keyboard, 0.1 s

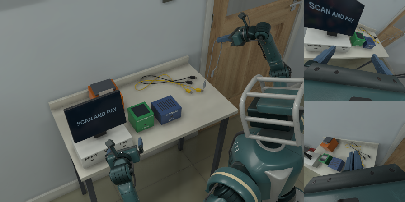R 309 807 1286, -73 49 48, 55 2 83, 3. L -119 961 779, -1 41 91, 96 -25 13, 110. Base. Camera 1182, -1 68 73, 100 2 0

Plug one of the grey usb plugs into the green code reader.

R> d4 f16 s11 q2 l1 x3
